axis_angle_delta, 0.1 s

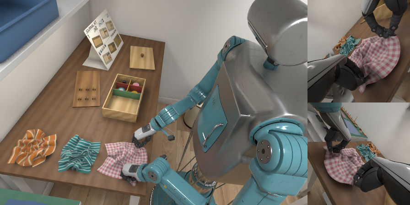R 368 -18 50, 0 0 -100, 96 27 0, 0, tips 16 45 122, 22 55 124, 4 53 123. L 388 134 14, -3 0 -100, -96 28 3, 0, tips 16 -40 123, 21 -55 124, 4 -53 123. Base. Camera 377 501 853, -4 -72 -70, -99 -8 14

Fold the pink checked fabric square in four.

right position: 0.2 -0.2 0.5; rotation: -0.02 0.03 -1.00 0.3; thumb: 0.2 1.6 -0.8; index: -0.2 -1.3 -0.6; middle: 0.0 -0.4 -0.2
left position: -0.2 0.0 0.2; rotation: 0.51 0.77 0.39 0.6; thumb: 0.2 -2.1 -0.9; index: -0.1 1.5 -0.6; middle: 0.0 0.3 -0.1
base: 0.0 0.0 0.0
